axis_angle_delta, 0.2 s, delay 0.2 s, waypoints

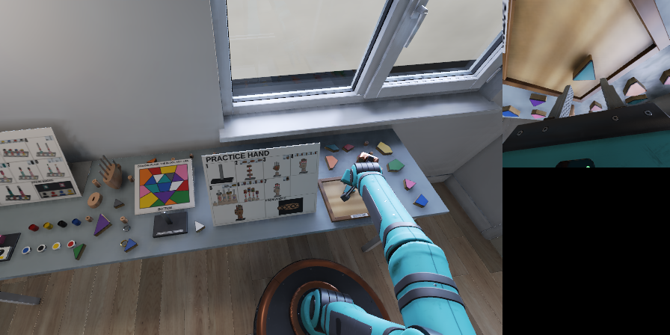R 401 -320 49, 23 -37 -90, 84 54 0, 51. Camera 140 298 898, 51 -26 -82, -45 -89 1

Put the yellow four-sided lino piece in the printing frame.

position: 6.2 -1.7 1.4; rotation: 0.04 0.03 1.00 25.3; gripper: 8.4
